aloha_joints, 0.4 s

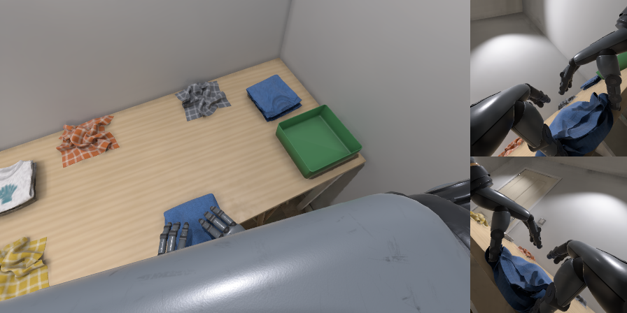R joints 4 44 -93 93 -108 -62 134, 224 11 51, 62 44 -65, 52 39 76, 95, tips 17 -9 123, 29 102 125, 6 103 124, -18 102 121. L joints -14 54 -80 96 -112 -73 141, 214 111 57, 73 -23 -64, -62 19 -76, 93, tips 16 8 123, 29 -101 125, 6 -102 125, -18 -103 121. Torso joints 766. Base. Camera 111 -17 721, 44 -12 -89, -26 -96 0
[-0.238, 0.940, -1.390, 1.673, -1.954, -1.280, 2.460, 0.97, 0.016, 0.008, 0.123, 0.029, -0.101, 0.125, 0.006, -0.102, 0.125, -0.018, -0.103, 0.121, 0.075, 0.771, -1.628, 1.631, -1.891, -1.088, 2.338, 0.99, 0.017, -0.009, 0.123, 0.029, 0.102, 0.125, 0.006, 0.103, 0.124, -0.018, 0.102, 0.121, 0.766, 0.000, 0.000, 0.000]

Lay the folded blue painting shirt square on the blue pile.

[-0.239, 0.931, -1.393, 1.651, -1.961, -1.289, 2.472, 0.69, 0.017, -0.008, 0.124, 0.027, -0.089, 0.124, 0.006, -0.085, 0.125, -0.016, -0.087, 0.121, 0.073, 0.767, -1.632, 1.612, -1.899, -1.097, 2.352, 0.65, 0.017, 0.009, 0.124, 0.027, 0.086, 0.125, 0.006, 0.085, 0.124, -0.016, 0.087, 0.121, 0.766, 0.000, 0.000, 0.000]
